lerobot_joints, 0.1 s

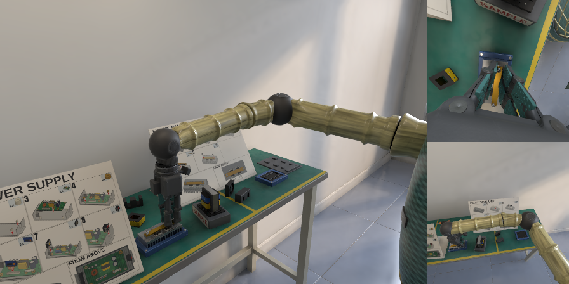R joints 96 14 85 82 -83 -87 11, 796 118 69, 0 0 -100, -84 54 0, 15. Torso joints 518. Base. Camera 359 738 566, 40 -85 -33, -91 -42 -2
{"j1.pos": 96.3, "j2.pos": 14.0, "j3.pos": 84.9, "j4.pos": 82.2, "j5.pos": -83.5, "j6.pos": -87.2, "j7.pos": 10.7, "grip.pos": 14, "t1.pos": 518.4, "forward.pos": 0.0, "left.pos": 0.0, "turn_left.pos": 0.0}

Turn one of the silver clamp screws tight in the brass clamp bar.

{"j1.pos": 95.7, "j2.pos": 14.0, "j3.pos": 85.8, "j4.pos": 82.9, "j5.pos": -84.5, "j6.pos": -88.2, "j7.pos": -14.9, "grip.pos": 14, "t1.pos": 518.6, "forward.pos": 0.1, "left.pos": 0.0, "turn_left.pos": 0.0}
